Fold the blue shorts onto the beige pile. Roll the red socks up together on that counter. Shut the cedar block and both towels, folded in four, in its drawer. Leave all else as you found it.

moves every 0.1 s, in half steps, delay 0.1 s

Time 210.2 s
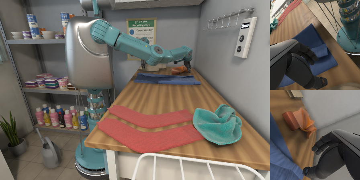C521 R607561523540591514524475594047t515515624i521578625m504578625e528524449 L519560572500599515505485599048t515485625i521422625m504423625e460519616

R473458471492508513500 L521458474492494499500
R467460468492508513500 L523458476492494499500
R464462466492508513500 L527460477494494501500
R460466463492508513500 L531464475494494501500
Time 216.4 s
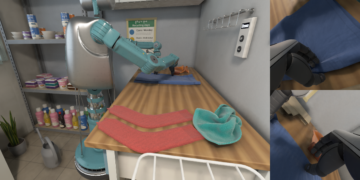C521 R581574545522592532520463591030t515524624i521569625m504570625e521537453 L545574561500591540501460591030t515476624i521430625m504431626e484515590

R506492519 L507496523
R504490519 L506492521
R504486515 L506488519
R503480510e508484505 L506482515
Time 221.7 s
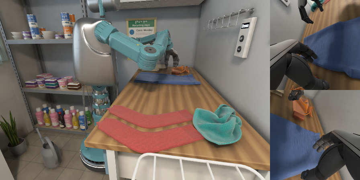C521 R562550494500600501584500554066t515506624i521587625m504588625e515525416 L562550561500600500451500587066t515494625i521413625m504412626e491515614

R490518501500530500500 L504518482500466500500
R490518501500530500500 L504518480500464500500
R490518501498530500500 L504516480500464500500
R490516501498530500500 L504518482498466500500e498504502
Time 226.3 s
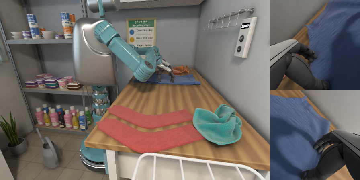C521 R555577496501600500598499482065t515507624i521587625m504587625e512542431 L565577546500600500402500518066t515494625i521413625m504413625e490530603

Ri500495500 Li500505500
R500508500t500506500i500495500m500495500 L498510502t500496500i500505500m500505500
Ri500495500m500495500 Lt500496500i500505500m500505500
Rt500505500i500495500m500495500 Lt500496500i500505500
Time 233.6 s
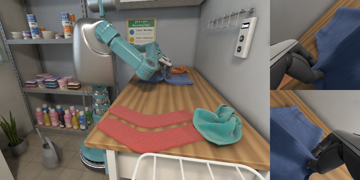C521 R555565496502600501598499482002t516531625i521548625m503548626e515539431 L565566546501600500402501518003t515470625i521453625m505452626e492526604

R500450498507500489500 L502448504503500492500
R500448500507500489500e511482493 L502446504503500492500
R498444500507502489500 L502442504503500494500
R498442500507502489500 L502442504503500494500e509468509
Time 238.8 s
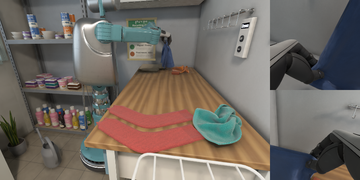C521 R573514574536581546592477468002t516531625i521548625m503548626e529499489 L583514624533589531407525528003t515470625i521452625m505452626e479500632

hold
hold
hold
hold
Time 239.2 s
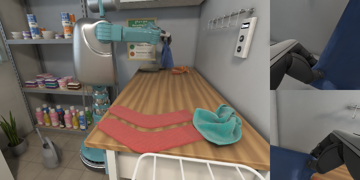C521 R573514574536581546592477468002t516531625i521548625m503548626e529499489 L583514624533589531407525528003t515470625i521452625m505452626e479500632

hold
hold
hold
hold
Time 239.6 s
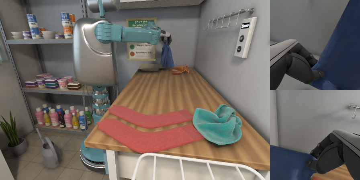C521 R573514574536581546592477468002t516531625i521548625m503548626e529499489 L583514624533589531407525528003t515470625i521452625m505452626e479500632

hold
hold
hold
hold
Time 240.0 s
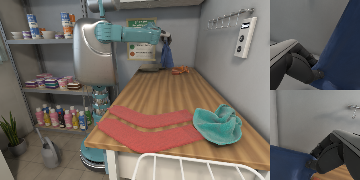C521 R573514574536581546592477468002t516531625i521548625m503548626e529499489 L583514624533589531407525528003t515470625i521452625m505452626e479500632

hold
hold
hold
hold
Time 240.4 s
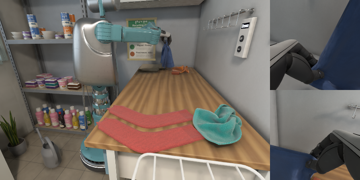C521 R573514574536581546592477468002t516531625i521548625m503548626e529499489 L583514624533589531407525528003t515470625i521452625m505452626e479500632

R510508497e503494494 L510510499
R523516497500500502500e503488490 L521518496
R531524493e505484491 L529530495502500502500
R531530493498500500500e505484492 L531536495
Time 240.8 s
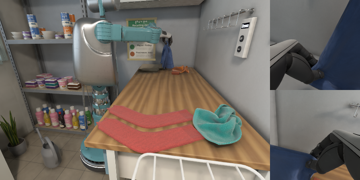C521 R577517574535581546592478468002t516531625i521548625m503548626e529497488 L586517624533589531407524528003t515470625i521452625m505452626e481501629

R525532497498498500500e503488492 L525536495
R516528498498498502500e502490496 L516530498
R506524499e500498498 L504526498500500500500
R496520500500500502500 L494524499502498502500
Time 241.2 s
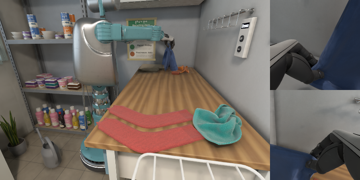C521 R581524574534583545593478469002t516531625i521548625m503548626e530495487 L590524623532590531407524527003t515470625i521452625m505452626e483503627

R480516502 L479520504502498502500
R465516504500498504500 L467518506502500504500
R459516507502498504500 L459516509500500504500
R457514509 L455516509500498504500
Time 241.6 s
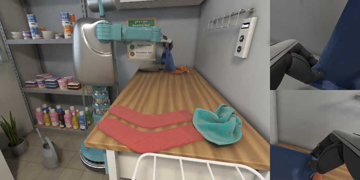C521 R574528575532583545593480470002t516531625i521548625m503548626e529498487 L584528624530590532406521527003t515470625i521452625m505452626e479505631

R457516509502498504500 L457518509502498504500
R459518507502496504500i496476486 L461520510502498504500
R463520506502496504500e500506500 L463520508502498504500
R465522506501496506500 L463522506501498506500
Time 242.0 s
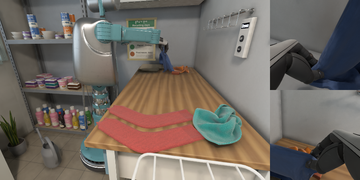C521 R566532576529584547594483472002t516531625i522548625m503548626e529500488 L575532626527591533405519525003t515470625i521452625m505452626e472507636

R463522506501496506500 L461522506503498506500
R461522506501498506500 L461524508503498506500
R461522506499498506500 L463526508501498506500
R463524506501496506500 L463526508501498506500
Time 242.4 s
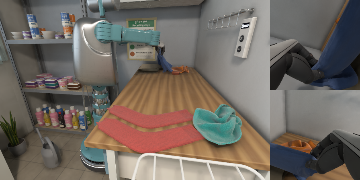C521 R558536578525585547596487474002t516531625i522548625m503548626e528503489 L567537627522591535404514524003t515470625i521452625m505452626e466509639

R463526506502496504500 L463526508501496506500
R463524506502496504500 L463526508501496506500
R463522506501496506500e497510506 L461526508501498506500
R463524506501496506500e497510506 L461526508503498506500e472496515
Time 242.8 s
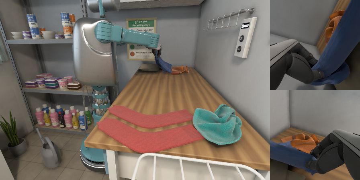C521 R550542579520585549597491476002t516531625i522548625m503548626e527506490 L559542629518592536403510523003t515470625i521453625m505452626e460510642

R463524506501496506500e495512506 L463528506503498506500
R463524506501496506500 L465526506503498506500
R465524506503496506500 L463526508503496506500
R465526506503496506500 L463526508505496507500
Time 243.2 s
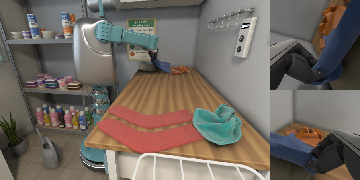C521 R542547581515585550598495479002t516531625i522548625m503548626e526510491 L551547630514591538402506521003t515470625i521453625m505452626e454510644

R465526506503496506500i496476487 L463528506505496509500
R465524506503496506500e490528503 L465526506
R471518505 L471520507504498504500
R480514502502498502500t504540482 L479516504504498504500
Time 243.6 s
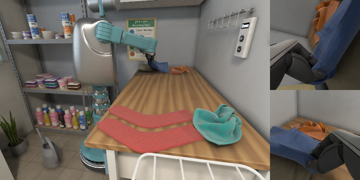C521 R535552582511585552598499481002t516530625i521547625m503547626e524515492 L544552632509591541402501519003t515470625i521453625m505452626e449510645

R490508501 L490510503
hold
hold
hold
hold
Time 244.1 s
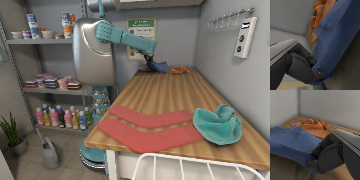C521 R533554583510585552598500482002t516530625i521548625m503547626e524516492 L542554632508590542402500518003t515470625i521453625m505452626e449510646

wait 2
R494502499500500502500 L494502501
R488506503502498502500 L488506503502500502500
R479508504502498502500 L481510506504498502500
R475512505502498502500 L477512507504498502500
R473514507502498504500 L475514507504498502500
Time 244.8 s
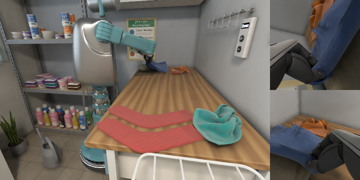C521 R530555583508584553598501482002t516530625i521548625m503547626e523517493 L539555632506590543402498518003t515470625i521453625m505452626e446510646

R473514507 L475514509506498503500
R475514507502498502500 L473516509
R475514507502496502500 L475516507504498502500
R473514505504496504500 L475514507504498504500
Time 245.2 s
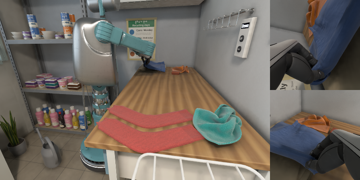C521 R525558585506584554599503484002t516530625i521547625m503547626e521520495 L534558634505589546401497516003t515470625i521453625m505452626e442509647

R473516505 L475516507504498504500
R475516505502498504500 L475516507506498503500
R475516505502498504500e486528502 L475518507506498503500
R475516505504498504500 L475518507504498504500
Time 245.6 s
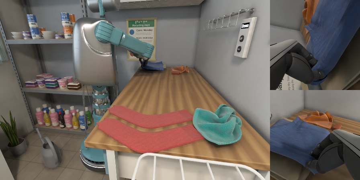C521 R519562586503584555599506486002t516530625i521547625m503547626e518524496 L529561635502587549401494515003t515470625i521453625m505452626e439509648

R475516505 L477518507504498504500
R481512504502498502500 L481514506504498502500
R486510502502496502500 L485512504504498502500
L492506503
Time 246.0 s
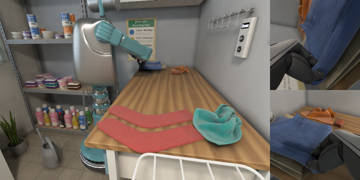C521 R514565587500583556599509488002t516530625i521547625m503547626e516527496 L524565636499586551401491513003t515470625i521453625m505452626e437509648

hold
hold
hold
R500502498 L500502502
hold
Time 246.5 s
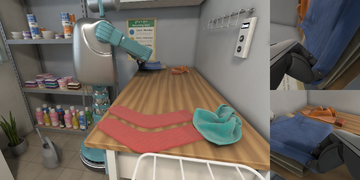C521 R514565587499582557599509488002t516530625i521547625m503547626e516527496 L523565637499586551401491513003t515470625i521453625m505452626e436509648

hold
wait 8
R504498498500502500500 L504502502
R508498499500502498500 L508500501500502498500
R510498499500502498500 L510500499
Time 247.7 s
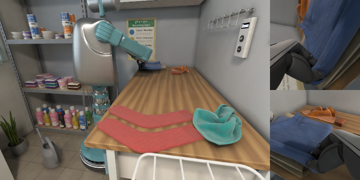C521 R515565587500582557599508487002t516530625i521547625m503547626e516527496 L524565636499586551401491513003t515470625i521453625m505452626e437509648

R512498497498502498500 L510500499498502498500
R512498497498502496500 L512500499498502498500
R512498499 L512500499500502498500
R508500499500502498500 L508500501500502498500
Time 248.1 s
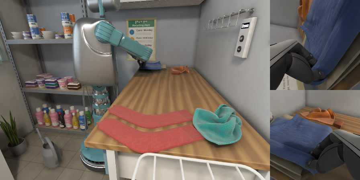C521 R517565587503583556599506486002t516530625i521547625m503547626e517526496 L526565636501586550401493515003t515470625i521453625m505452626e438510648

hold
hold
hold
R500500500t503536485i497481490m502491494 L500500500t504464485i497519490m500510494
R498500500t500517494i499500499m501507499 L498500500t502483494i500500499m499494499
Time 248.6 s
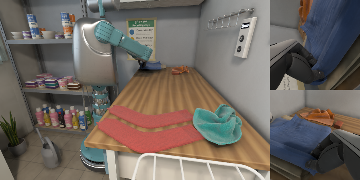C521 R517565587504583556599506485002t516531625i521548625m502547625e516526496 L526565636502587550401493515003t515470625i521453625m505451626e438510648

R496500502t499494499i500523502m500520501 L498500502500500498500t500506499i500478502m499475502
R496500502500500498500t499485499i500527500m502528500 L496500502t500515500i500475501m499474500
R496498502t498480500i500525499m502524499 L496500502500502498500t500519500i499472498m500479498
R494498501t499485500i500515498m501515499 L496500500500502498500i499482498m500489498
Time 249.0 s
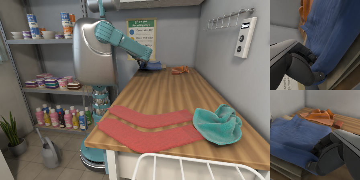C521 R517565587504583556599505485037t515520624i521573626m504572625e516527497 L526565636503586550401494515037t515480624i521430626m504427626e436509648

R494498501500502498500t500495500i500506499m500506500 L496498500500500498500t500505500i499488499
R496498502i500501500e491508505 L494498499500500498500t499500500i500493500m500498500
R496496502e490514503 L494498501t500499500
R496496502t500501500e492514501 L496498502498502498500i500498500
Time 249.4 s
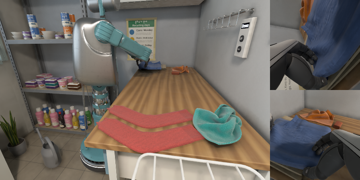C521 R516564588506583556599504484048t515515624i521578625m504578625e515528497 L525564637504586550401496516050t515485624i521418624m504422625e435508648

R496498502500500498500 L496496500t500499500i500500501
R496498502m500499500 L496496500500500498500t500495500i500502501m500501500
R494496501500502498500 L496496502500500498500t501489499i500507500m500503499
R494494501 L496494500t501484497i500511499m500505499
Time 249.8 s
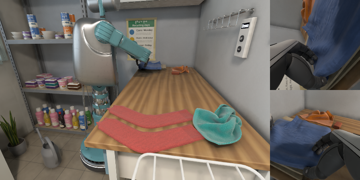C521 R515563588507583556599503483047t515515624i521578625m504578625e514529498 L524563637506586550401498517041t516478624i521422625m504424625e433508649

R496492502498502498500 L494492499500502498500t501487498m500505499
R496490500 L496490500t499509501i501498501m500498501
R496490500500502498500 L496490502498502498500t499513502m500496501
R496490500500502498500 L496490502
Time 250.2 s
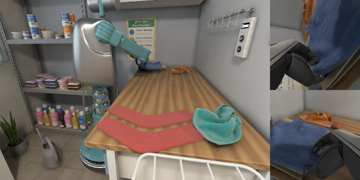C521 R514561588509583555598502482047t515515624i521578625m504578625e513528499 L523561637508586550402499518040t515479624i521424625m504424625e431506649

R496490500 L496492500500500498500
R498492500500500498500 L498492500500500498500
hold
hold
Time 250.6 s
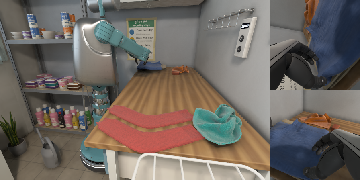C521 R513560588510583555598500482047t515515624i521578625m504578625e513528500 L522560637509587549402500518046t515484624i522422626m504422625e430505649

hold
hold
R500480496498500500500 L501482494
R499460490496500500500 L501462488498500500500
R502444480496500502500e518466500 L502444480494502499500
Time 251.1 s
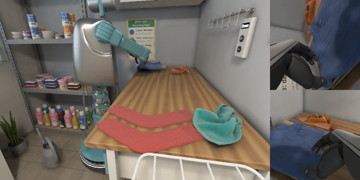C521 R513556587510583554598500482047t515515624i521578625m504578625e514526500 L523556635509587549402500518047t515484624i522422626m504422625e430504649

R505438472494500501500e531448495 L505436476494502501500
R506450466492498499500e536442488 L507448473494500501500
R506470460490494497500e534448480 L508466469494500503500
R509480455489492495500e533452472 L510476469494500501500
